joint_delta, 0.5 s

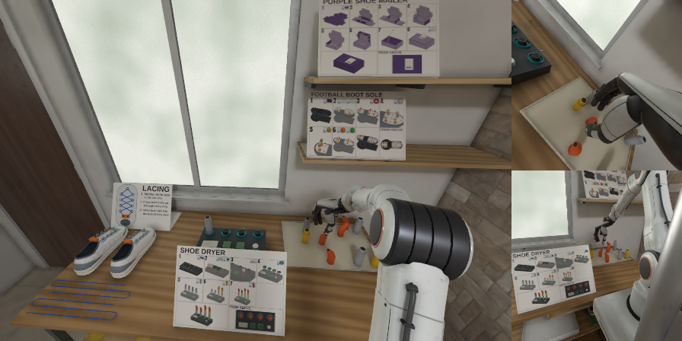R joints 17 29 92 30 39 -75, 733 -106 199, 0 0 -100, 95 32 0, 45, tips 21 33 177, 34 100 178, 9 100 178, -14 57 94, -30 55 84. Torso joints 538. Base. Camera 33 163 854, 89 7 -46, 8 -100 0

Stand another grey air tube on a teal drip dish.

R638560445513595325501t500500500m500500500r500501499l500500500 B500500500
